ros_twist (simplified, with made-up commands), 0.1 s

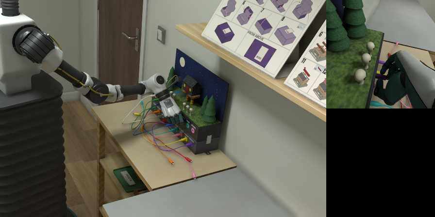R 605 -385 101, 40 -16 -90, -37 -93 0, 4, tips 17 33 106, 18 61 107, 6 43 70, -10 40 62, -21 39 56. Base. Camera -601 -1553 1067, 60 65 -47, 76 -65 8

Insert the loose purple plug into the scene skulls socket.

twist: {linear: {x: 0.000, y: 0.000, z: 0.000}, angular: {x: 0.00, y: 0.00, z: 0.00}}
gripper: {position: 0.009}
thumb: {thumb_x: -0.002, thumb_y: 0.020, thumb_z: -0.012}
index: {index_x: 0.000, index_y: 0.000, index_z: 0.000}
middle: {middle_x: 0.000, middle_y: 0.001, middle_z: 0.016}
ring: {ring_x: 0.001, ring_y: -0.003, ring_z: 0.016}
little: {little_x: 0.000, little_y: 0.000, little_z: 0.000}
cmd_vel: {linear: {x: 0.000, y: 0.000}, angular: {z: 0.00}}
